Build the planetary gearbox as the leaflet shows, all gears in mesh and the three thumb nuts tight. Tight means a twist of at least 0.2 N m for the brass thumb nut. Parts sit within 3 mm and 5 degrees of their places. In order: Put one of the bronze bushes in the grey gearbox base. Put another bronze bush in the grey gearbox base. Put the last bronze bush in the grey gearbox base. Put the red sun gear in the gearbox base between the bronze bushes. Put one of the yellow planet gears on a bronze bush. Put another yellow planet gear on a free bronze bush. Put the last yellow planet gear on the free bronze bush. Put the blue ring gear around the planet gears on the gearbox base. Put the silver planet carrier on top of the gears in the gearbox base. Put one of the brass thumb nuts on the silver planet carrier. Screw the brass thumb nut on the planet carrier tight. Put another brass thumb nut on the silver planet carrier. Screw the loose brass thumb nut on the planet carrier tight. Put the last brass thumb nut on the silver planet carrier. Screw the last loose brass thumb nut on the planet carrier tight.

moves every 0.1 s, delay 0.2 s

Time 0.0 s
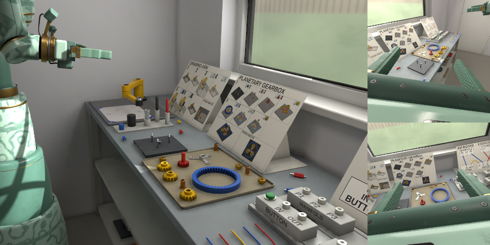C518 R456529480594514533534492406110e409453441 L394543612581506442442524422110e302499607

hold
B500499499
B499495498
B498490496
B498485494
B497481491
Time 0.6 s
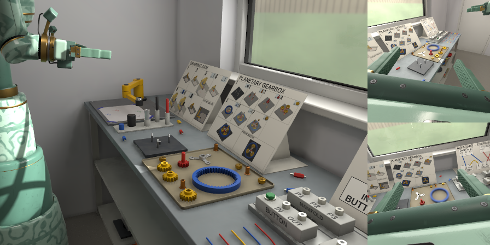C518 R456529479594514532533491406110e409453440 L394543612581506442442524422110e302499607

B496476489
B496472488
B495468487
B494465485
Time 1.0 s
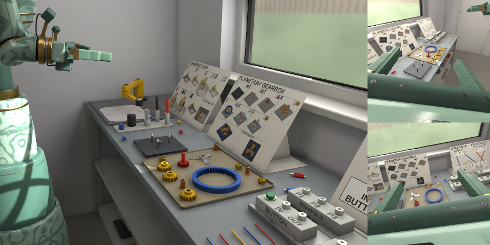C518 R459529468595514530531491405110e411453432 L401543602579506439440524424110e308499601

B494463483
R500500499 B493461483
B493459482
B493458482
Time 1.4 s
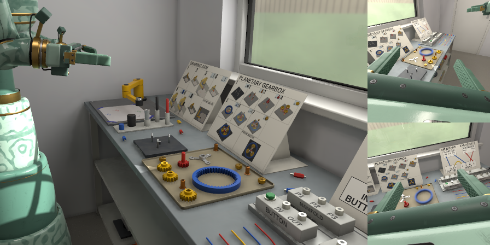C518 R463529450596514525527492404110e413453417 L411543587576506436436524427110e317499590

B493458482
B493459482
B494460482
B494462483
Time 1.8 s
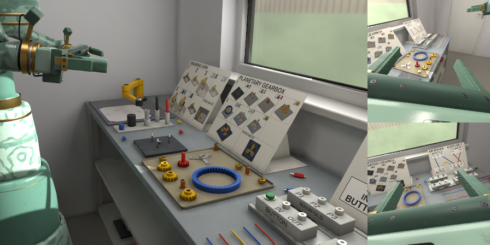C518 R467529429597514520522492403110e415453398 L421543568573506432433524430110e328499576

B494464485
B494467486
B495471487
B496475489
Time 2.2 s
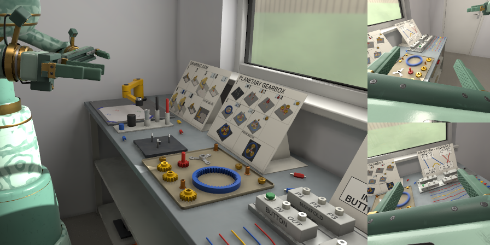C518 R469529410598514516517492402110e416453381 L430543550570506429430524433110e338499563

B497478491
B497483493
B498488495
B499494497
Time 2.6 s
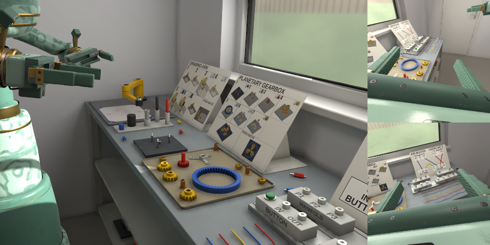C518 R470529397598514513514492401110e416453369 L435543539568506427427524435110e344499554

hold
hold
hold
hold
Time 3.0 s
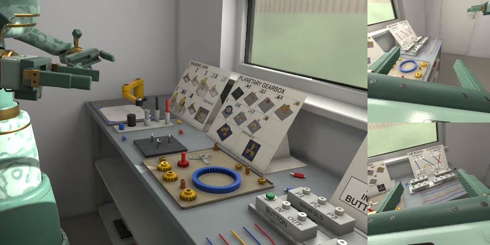C518 R470529394598514512513492401110e415453366 L436543536567506426427524436110e345499551

hold
hold
hold
hold
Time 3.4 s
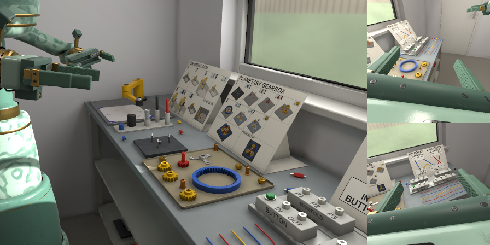C518 R470529394598514512513492401110e415453366 L436543536567506426427524436110e345499551

R500500500500500500460 L493498507500498500500
R500500500500500500460 L485496514500495500500
R500499500500500500460 L475493524500492500500
R499499500500500500460 L468490532500490500500
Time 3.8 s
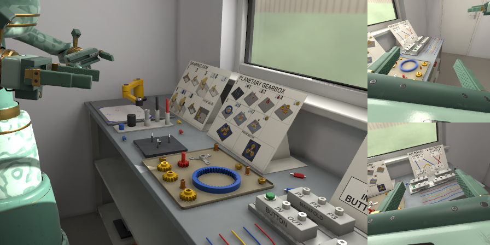C518 R470530394598514512513492401087e415453366 L435543538568506427428524435110e344499551

L463489538500488500500
L462489539500487499500
L462489538500487499500e465490495
L461489539500487499500e468489494
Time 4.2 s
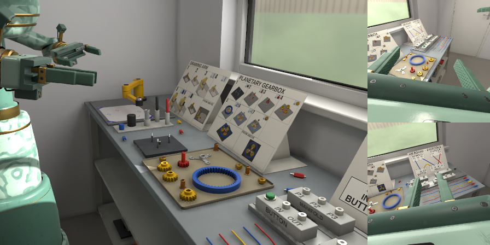C518 R470529394598514512513492401032e415453366 L421539551579507438439524425110e329497551

L461489539499487499500e471488496
L462489539499487499500e473487497
L462489538500488500500e476488498
L465490535500489500500
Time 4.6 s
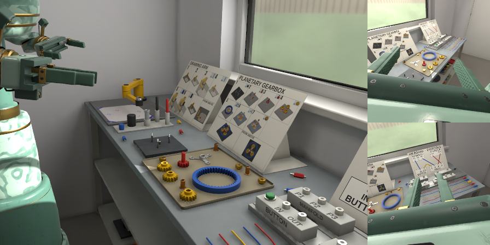C518 R470529394598514512513492401032e415453366 L405535567589507454454524414110e315492549

L473492527500491499500
L481495519500493499500
L491497510
L497499504
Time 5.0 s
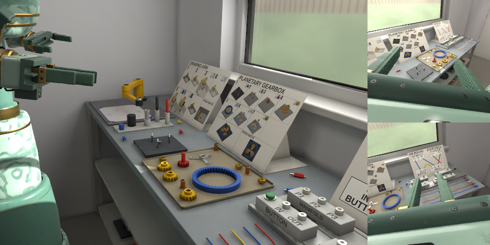C518 R470529394598514512513492401032e415453366 L391531580594507467467524409110e307488548

hold
hold
hold
R501499503500499499500
R503497508499497498500
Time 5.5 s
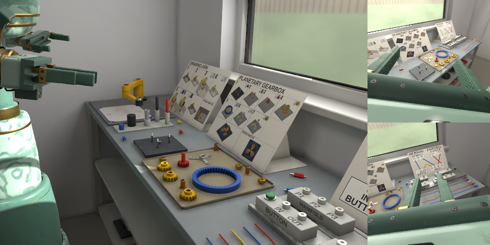C518 R470529394598514512513492401032e415453366 L390531582595506469469524408110e305487548

R507494517497495496500
R511490526496492493500e506505503
R513486534495488490500e509506504
R515481542493486487500e511507505
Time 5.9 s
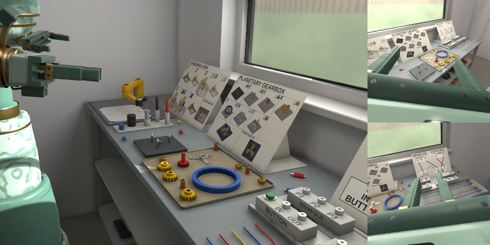C518 R472528399598510517518488402032e416453366 L390531582595506469469524408110e305487548

R515476550491484483500e512508506
R514470556490482479500e514510508
R511465561489481475500e517509509
R507459565488481470500e519509510
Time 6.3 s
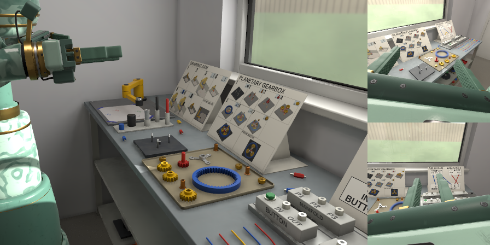C518 R478519418593492537533473410032e420457368 L390531582595506469469524408110e305487548

R502455567487481465500e521509511
R495451567486482460500e524507512
R486450565487483454500e526505513
R478450561488484449500e528504515
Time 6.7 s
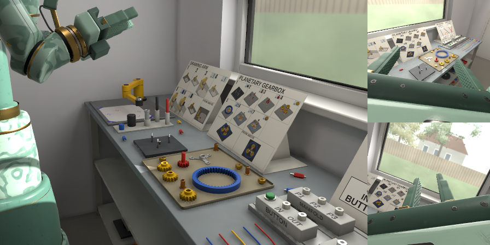C518 R480502445569464562536442427032e427461373 L390531582595506469469524408110e305487548

R471454555490486445500e529502515
R465459549493488441500e530499516
R461466542497490437500e531496517
R459475534500491434500e532492517
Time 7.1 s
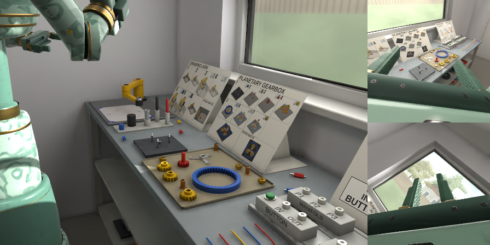C518 R472484466525443578503420440032e438463378 L390531582595506469469524408110e305487548

R461486526504492432500e532489516
R466497519508492431500e531486516
R474506513511491431500e529483515
R484513508514489431500e528480515
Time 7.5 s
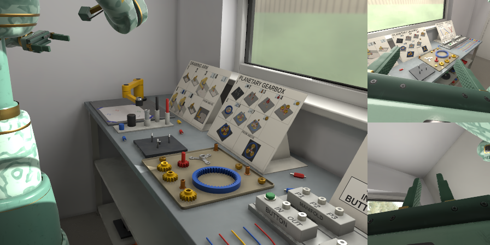C518 R453473482455452575438456435032e450460385 L390531582595506469469524408110e305487548

R496519504516487432500e526477513
R508522501517485434500e524475512
R520522498517482437500e521474511
R531519497515480440500e518474510
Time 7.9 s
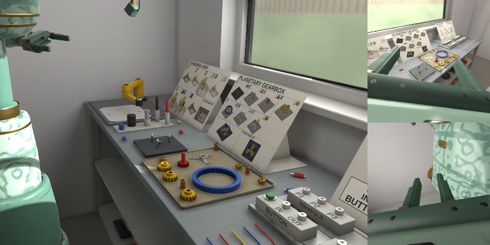C518 R448478485421494561440527425032e462452392 L390531582595506469469524408110e305487548

R541514497514479443500e515473508
R547508497512479447500e512473505
R551502496510478450500e510475505
R553496496507478454500e508476504
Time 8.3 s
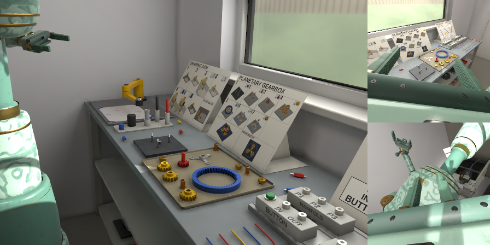C518 R462487484430557544517573433032e469442396 L390531582595506469469524408110e305487548

R553489496505480458500e506477503
R550485497503482462500e505478503
R546482497501483466500e503480501
R540480497499485470500e502484501
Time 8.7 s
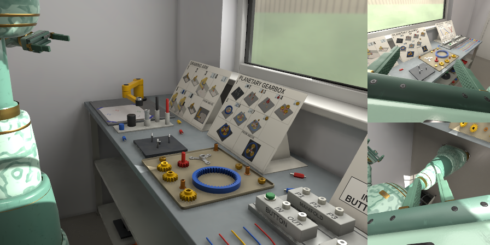C518 R481485483461584536571553453032e473432398 L390531582595506469469524408110e305487548

R534480497499488475500e501485500
R528482498499490480500
R521486498498493485500
R514490499498495490500
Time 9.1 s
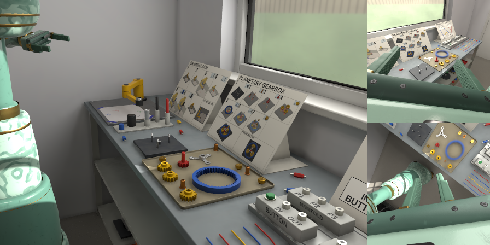C518 R501476482496595532596513475032e474424398 L390531582595506469469524408110e305487548

R507494499499498495500
hold
hold
hold
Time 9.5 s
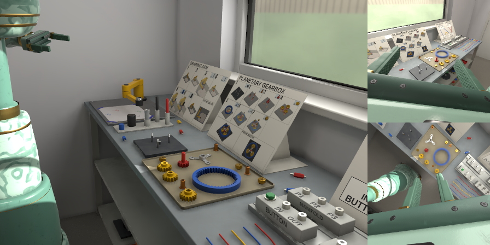C518 R506473482506595531598500481032e474422398 L390531582595506469469524408110e305487548

L500500500
R500502500 L500502500
R500506500e500508500 L500505500e497504503
R500510500e500514500 L500509500e495508504
R499513500e500518500 L500513500e495512504
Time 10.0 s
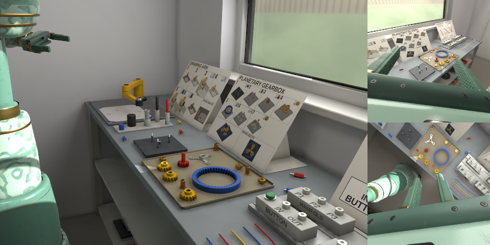C518 R506473482506595531598500480032e474422398 L390532582595506469469524408110e306487548

R499516500e500519500 L500516500e497514503
R500520500e500522500 L500520500e498517503
R500523500e500524500 L500523500e499519503
R500526500e500526500 L500526500e500521504
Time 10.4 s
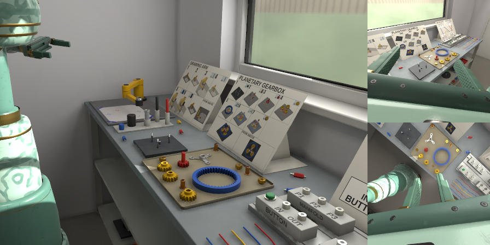C518 R506480482506595531598500480032e474429398 L390538582595506469469524408110e304492550

R500526500e500526500 L500526500e500522504
R500524500e500525500 L499524500e499521502
R500521500e500524500 L499521500e499520501
R499521500e500523499 L500521500e499520501
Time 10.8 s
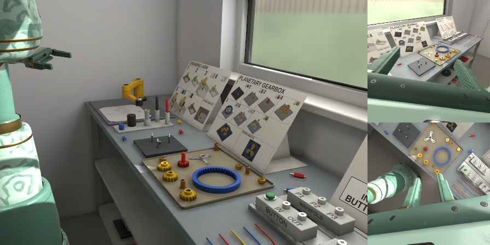C518 R506491482506595531598500480032e474439398 L390549582595506469469524408110e304500552

R500521500e500523499 L500521500e499520501
R500521500e500523500 L500522500e499520501
R500520500e500522500 L500520500e498520501
R500522500e500523500 L500521500e499521501
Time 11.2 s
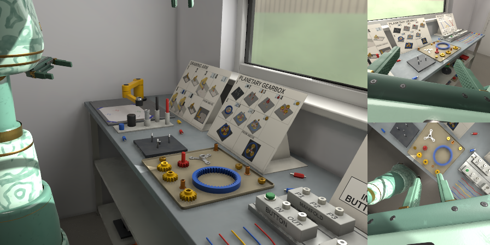C518 R506500482506595531598500480032e474449398 L390558582595506469469524408110e304509552

R500523500e500524500 L499522500e499521501
R500522500e500524499 L500522500e499520501
R499522500e500524499 L500522500e500521502
R499521500e500523499 L500522500e500520501
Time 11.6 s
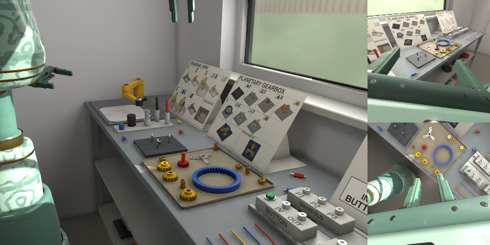C518 R506508482506595531598500480032e474459398 L390566582595506469469524408110e304518553

R500521500e501522500 L500521500e500520501
R500520500e501522500 L500520500e499519501
R500520500e501522500 L500520500e499520501
R500522500e501523499 L500522500e500520501
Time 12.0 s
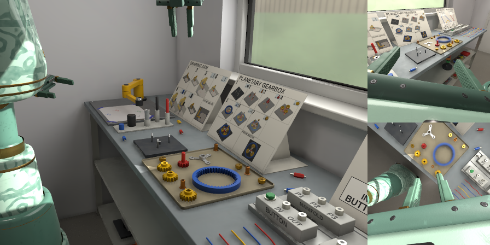C518 R506517482506595531598500480032e474468398 L390575582595506469469524408110e304526553

R500522500e501523499 L500522500e500520501
R500523500e501524499 L500522500e500520501
R500521500e501523499 L499521499e500520500
R500520500e501522500 L499520499e499519500
